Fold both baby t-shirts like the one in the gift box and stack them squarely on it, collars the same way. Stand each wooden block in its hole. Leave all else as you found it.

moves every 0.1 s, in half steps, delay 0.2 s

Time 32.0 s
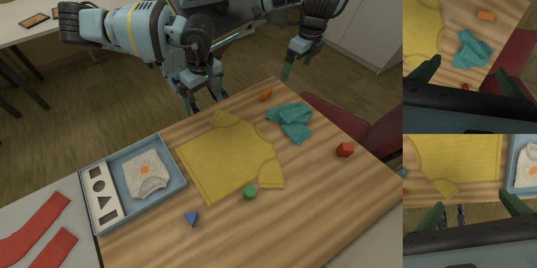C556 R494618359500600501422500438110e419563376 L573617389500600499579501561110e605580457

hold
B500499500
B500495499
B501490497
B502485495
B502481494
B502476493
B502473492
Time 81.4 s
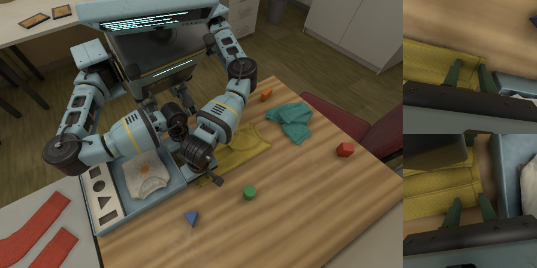C556 R476673337511598482414500449035e401618314 L489674315500600500414500449035e527614382

R500502500 L500504500
R500504500 L500506500
R501506498 L500506500
R503506499 L500506500
R503508499 L500506500
L500506500
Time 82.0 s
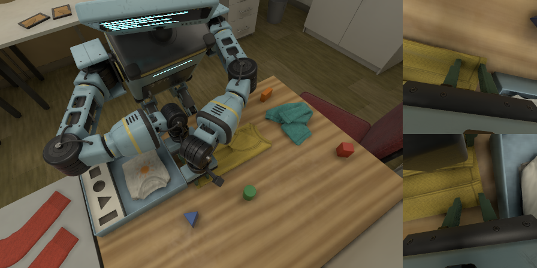C556 R477674337511598482414500449035e400618314 L489674315500600500414500449035e527614382

R498504499
R498506499
L500508500
hold
L500506500
R501506498502500501496 L500506500500500500497
L502508501
R502506501500498500495 L504506502502500501493
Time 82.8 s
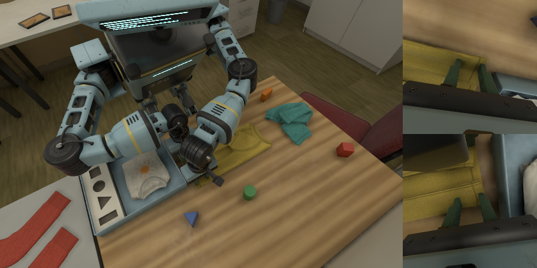C556 R477675337511598482414500449035e401619314 L489674315500600500414500449035e527615382

R504506502 L506506502
R505506504500500500495 L505508504501500498496
R505506504 L507508505
R506506502502500501495 L507508503502500501495
R506506502 L507506503502500501500
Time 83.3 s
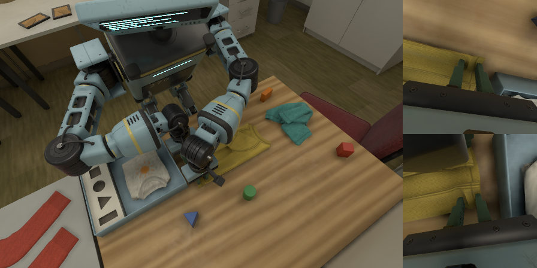C556 R477675337511598482414500449022e401619314 L489674316500600500414500449023e528615382

R506508502500500500495 L507508503501500498495
R505506504 L507508503501500498500
R505506504500500500496 L507506503502500501495
R506506502 L507508503
R506508502502500501496 L507508505501500498497
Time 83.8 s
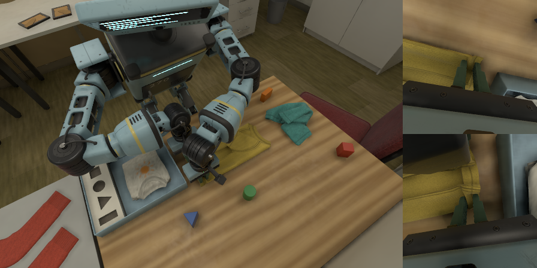C556 R479675338511598482414500449013e403619314 L490674316500600499414500449014e530614382

R506506502 L507508505501500498500
R506506502 L507508503
R506506502 L507508503
R505506504 L507508503
hold
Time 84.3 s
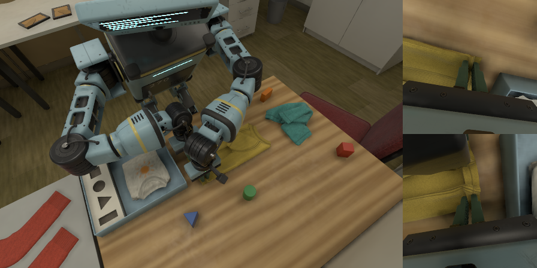C556 R480675339510598482414500449007e405619314 L491674317500600500414499449009e532614383

R502508501
L504506502
R500506500
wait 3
R506498502 L506500502
R508490506 L511492505
R512482507501500498500 L515484506
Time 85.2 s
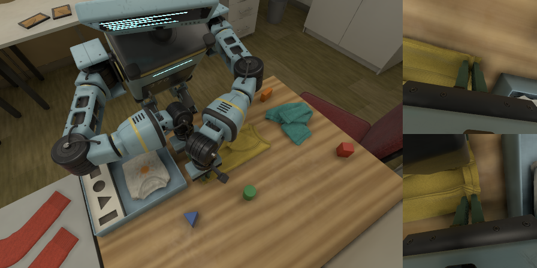C556 R480675339510598482414500449007e405619314 L492674317500600500414500449009e532614383

R515476506 L515476506
R517474507 L516474509
R518472510 L518474510
R519472510499500502500 L519474510
R521472511498500504500 L521472511498500504500
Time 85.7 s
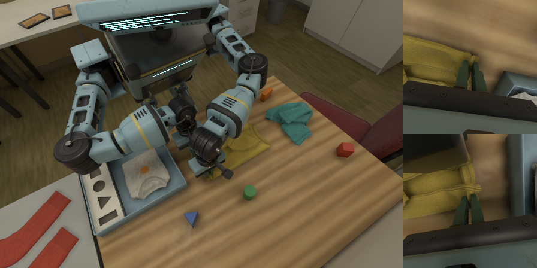C556 R484669341511598483414501449007e410616315 L496669319500600500414500449008e537611385

R524470515498500506500 L525470513497500507500
R526470515494502508500 L529470514497500507500
R529470514494502508500 L528470516496500509500
R527470514493500510500 L528472516493500510500e544486525
R523474512493500510500 L525474513493500510500
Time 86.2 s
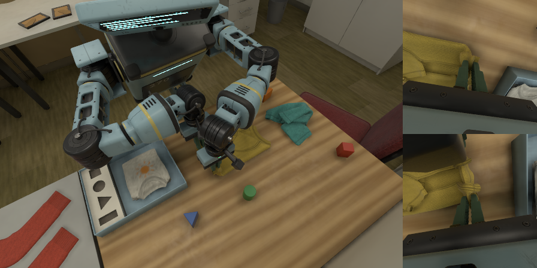C556 R490662344507598480414496449007e419612317 L502662322496600498414496449008e545609389

R519480512496502509500 L521480511496500509500
R510490507 L510490507
R504496502 L504498502
Re501490503
hold
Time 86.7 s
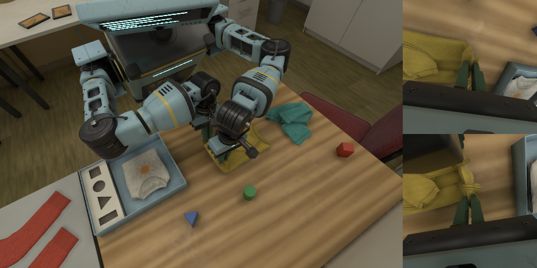C556 R495656347499597476414487451007e429607321 L508656326488599494415487449008e554607395

L500500500
hold
hold
hold
R500500500
